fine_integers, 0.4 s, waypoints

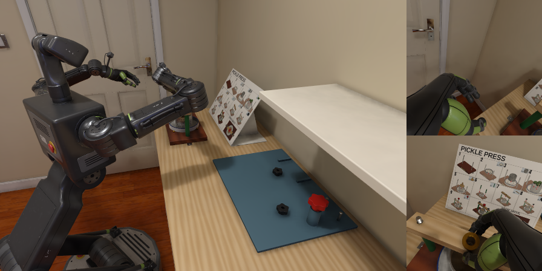R 554 -43 168, 26 37 -89, 82 -57 0, 31, tips 16 23 124, 24 70 125, 7 69 125, -10 43 56, -22 42 51. L 500 273 209, 43 -63 -64, -82 -57 1, 36, tips 15 -21 124, 24 -72 126, 7 -72 125, -10 -40 66, -21 -39 60. Base. Camera -261 -888 637, 65 57 -50, 65 -76 -1
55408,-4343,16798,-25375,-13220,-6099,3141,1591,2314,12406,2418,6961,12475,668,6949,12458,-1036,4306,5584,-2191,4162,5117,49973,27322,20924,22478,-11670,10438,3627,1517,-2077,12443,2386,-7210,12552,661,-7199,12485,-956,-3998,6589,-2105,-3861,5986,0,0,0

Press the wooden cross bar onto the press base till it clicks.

55474,-4336,17277,-25427,-13169,-5944,1667,1908,6337,10714,2160,5073,11881,506,4917,11693,-1069,4257,5604,-2123,4074,5203,50129,27283,20889,22480,-11668,10417,3618,1529,-2054,12459,2373,-7284,12557,664,-7203,12481,-961,-3988,6589,-2081,-3858,5984,1,2,1
